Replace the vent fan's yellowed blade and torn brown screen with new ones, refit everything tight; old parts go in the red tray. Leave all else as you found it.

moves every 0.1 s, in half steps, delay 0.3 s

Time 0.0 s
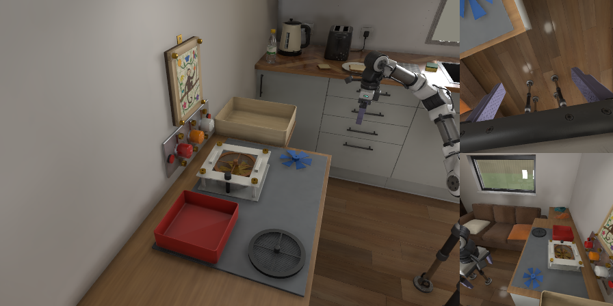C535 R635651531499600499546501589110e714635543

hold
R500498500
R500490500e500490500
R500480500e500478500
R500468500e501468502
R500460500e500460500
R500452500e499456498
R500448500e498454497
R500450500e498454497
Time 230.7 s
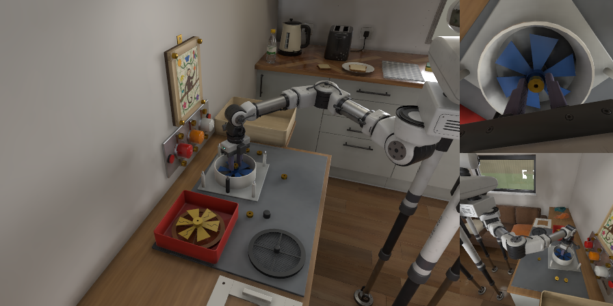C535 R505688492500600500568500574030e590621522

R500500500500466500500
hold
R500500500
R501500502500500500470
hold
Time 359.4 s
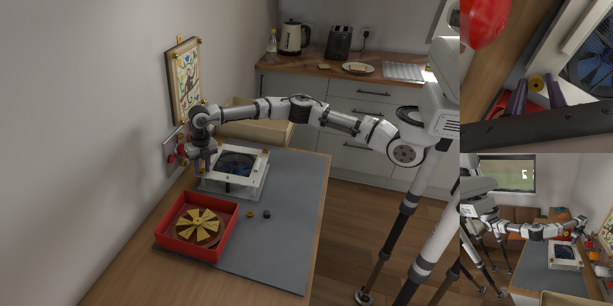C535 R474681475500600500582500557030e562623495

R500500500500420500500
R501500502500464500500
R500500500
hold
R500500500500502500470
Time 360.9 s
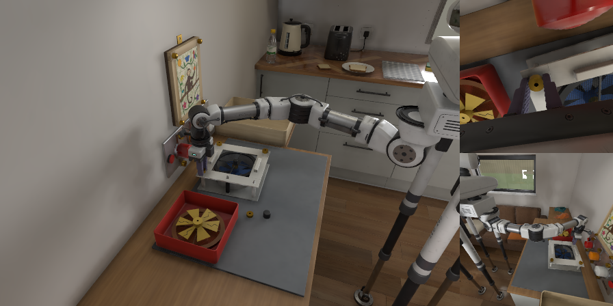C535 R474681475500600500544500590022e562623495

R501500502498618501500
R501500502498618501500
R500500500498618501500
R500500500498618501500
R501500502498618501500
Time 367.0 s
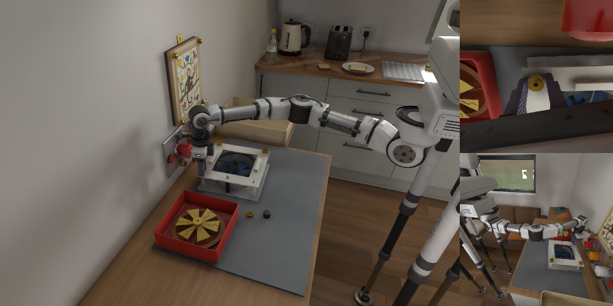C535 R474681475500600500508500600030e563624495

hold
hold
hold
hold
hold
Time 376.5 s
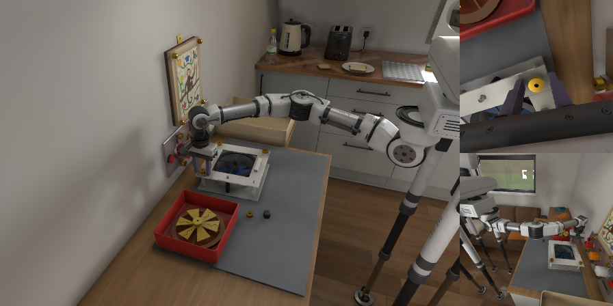C535 R474682475500600500408500540040e562619495

R532462472500428500500
R547482456500400500500
R557494449502388499500e527500535
R559498448502386499500
R558502451502386499500
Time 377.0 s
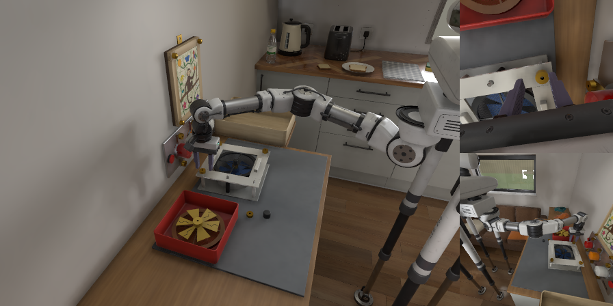C535 R477675472500600500401500515040e565615497

R557502449500386500500
R557500449499386498500
R557500449500386497500
R558502451500386497500
R557504449499386498500
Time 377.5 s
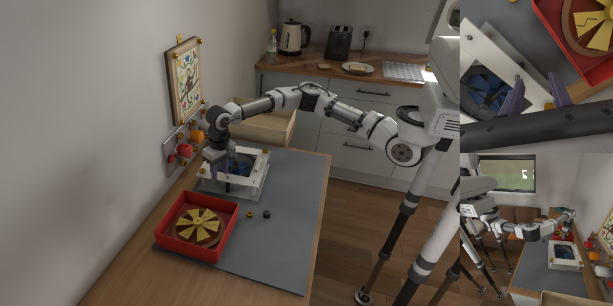C535 R492674459499600501435500424040e571615505

R555506450500386500500
R554512451500386500500
R552524453500386497500
R545540460500386497500
R530556473502384499500
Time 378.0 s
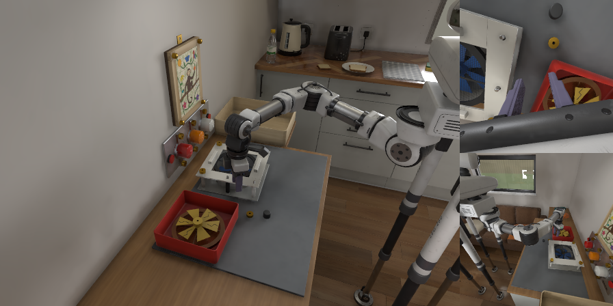C535 R507674446500600500532500405040e574617508

R517566486500398500500
R505566494499434498500e500544503
R500554497499468498500e497534500
R500530500e496522501
hold
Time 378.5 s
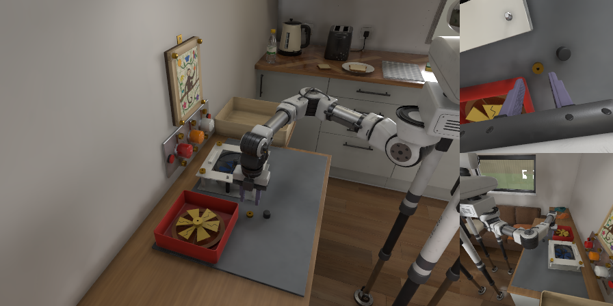C535 R517685438500600500597501476040e574624509

R501502502500500500500
hold
hold
R500514500
R501528502
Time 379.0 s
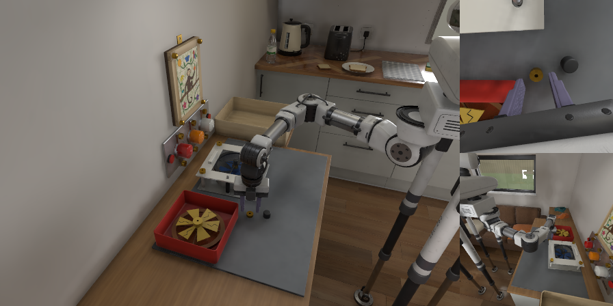C535 R517693437500600500600500490040e573629509

R501536502
R500532503
R501522502
hold
hold
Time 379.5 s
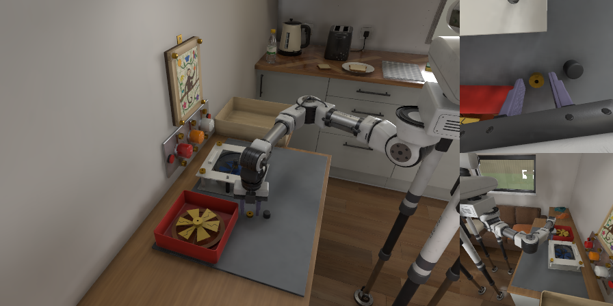C535 R517698438500600500600500490040e573631509

hold
R500500500500500500460
hold
hold
hold
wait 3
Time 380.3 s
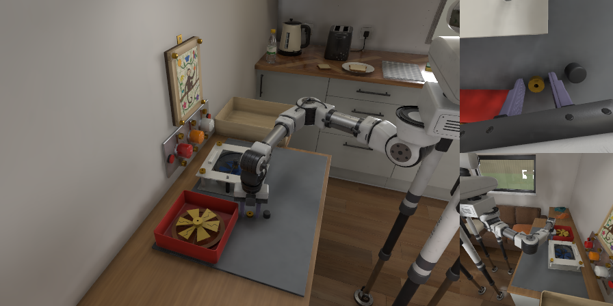C535 R518700438500600500600500490033e574632509

hold
R500492500
R500476500
R500456500500478500500
R500436500500442500500
R501424502500410500500
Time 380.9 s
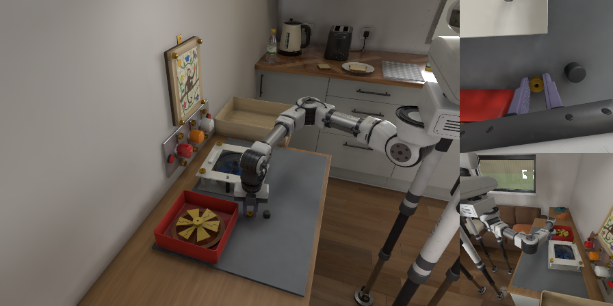C535 R518699438500600500600500490022e574632509

R502418506502392499500
R505426521502384499500
R509438543502382499500
R511456563500382500500
R514476574500384497500e544510537
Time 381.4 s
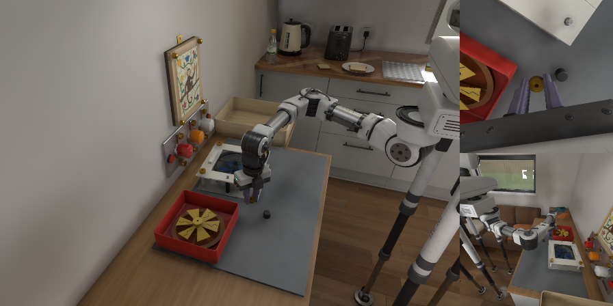C535 R518681439500600500584500554022e574623509

R512492575500384497500
R510504569502382499500
R509508550502406499500
R505504524502452499500
hold
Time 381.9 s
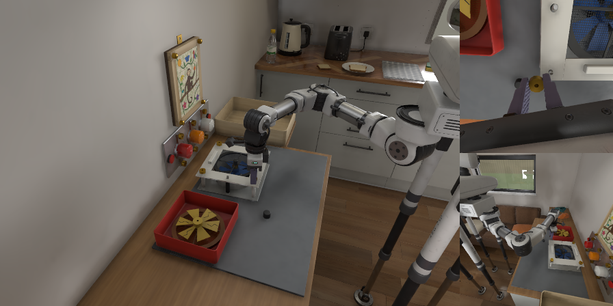C535 R520673456500600499495501600022e584622518

hold
R500500500
R500502500
R500506500
R500510500
R500512500
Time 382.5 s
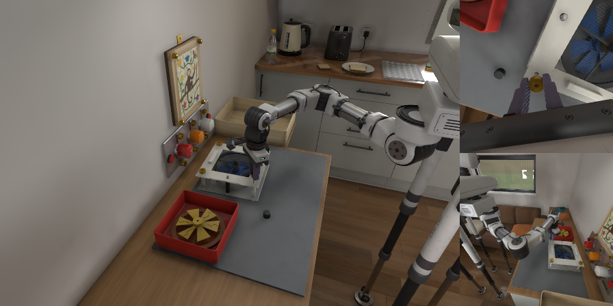C535 R521674460500600500464500593022e588624521

R500512500
R500512500
R500512500
R500512500
R500510500
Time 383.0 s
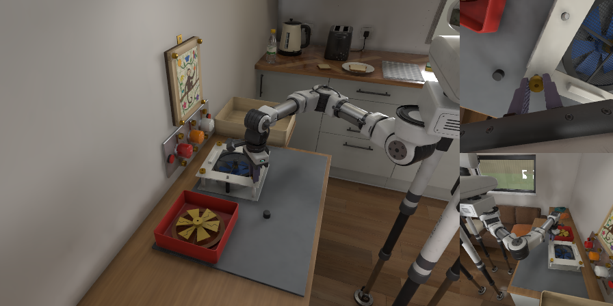C535 R521676460500600500464500593022e588625521

R500510500
R500510500
R500508500
hold
hold
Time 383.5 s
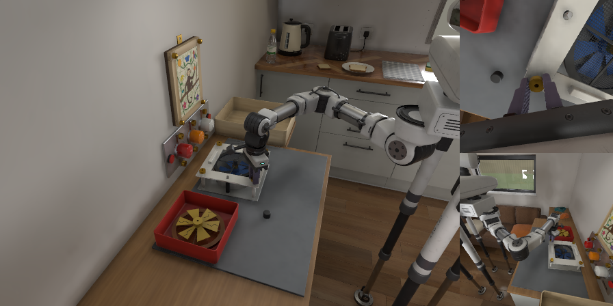C535 R521679460500600500464500593022e588626521

R498502501500546503500
R498502501500594503500
R500502503498616501500
R500502503500618500500e500502500
R500502503501618502500
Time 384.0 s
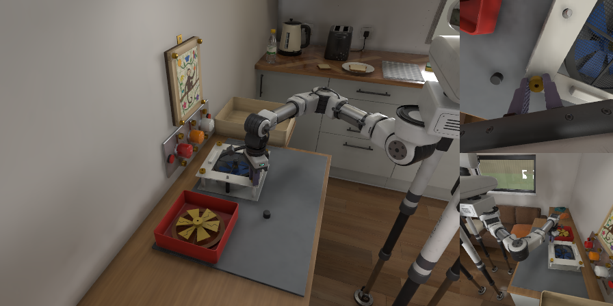C535 R521680460500600500474500597022e589626521

R501502502500618503500
R501502502501618502500
R501502502501618502500
R501502502500620503500
R503502500500620503500e504498502
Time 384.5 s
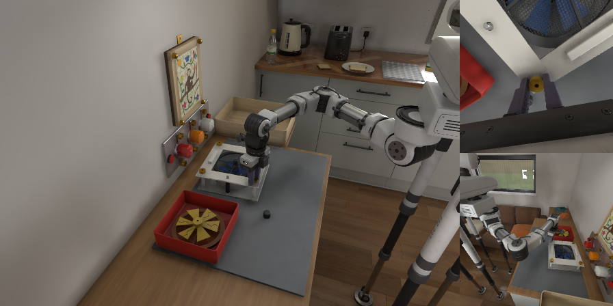C535 R521680461500600500571500570022e589626521

R503502500501618502500
R503502500501618502500
R503502500500618503500
R503502500501618502500
R502502499501618502500e500498500
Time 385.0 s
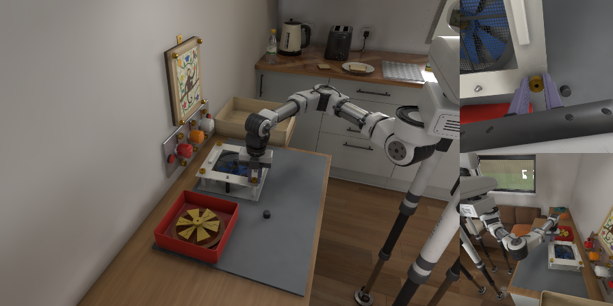C535 R522680461500600500596500472022e589624521

R502502499500618500500
R502502499501618502500
R502502499501618502500
R502504499500618500500
R500504497500618500500
